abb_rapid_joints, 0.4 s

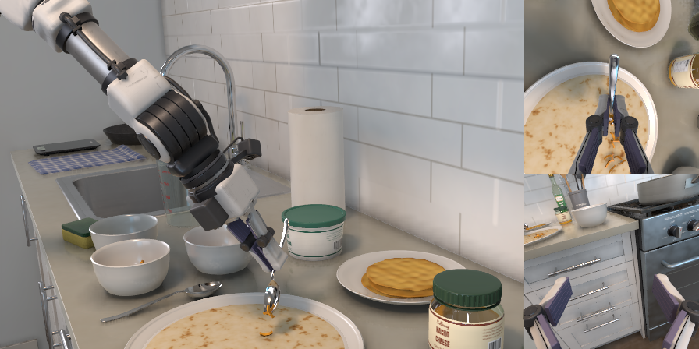R joints 108 39 113 113 -78 -3, 571 -316 923, 85 52 -9, 50 -85 -16, 96. L joints 128 -4 82 -42 -25 114, 730 280 1015, 45 29 -85, 88 -31 36, 5. Torso joints 678. Camera 997 -434 1313, -35 91 -23, 94 35 -5
T_ROB_R: MoveAbsJ [108.3,39.3,112.8,113.3,-77.6,-3.2], vmax, fine, tool0;
T_ROB_R: g_MoveTo 96.0;
T_ROB_L: MoveAbsJ [128.3,-3.9,82.5,-41.7,-24.7,113.8], vmax, fine, tool0;
T_ROB_L: g_MoveTo 5.0;
Set_torso [678.4];

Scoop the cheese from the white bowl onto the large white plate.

T_ROB_L: MoveAbsJ [128.9,-9.6,90.7,-89.9,-22.4,156.5], vmax, fine, tool0;
T_ROB_L: g_MoveTo 0.0;
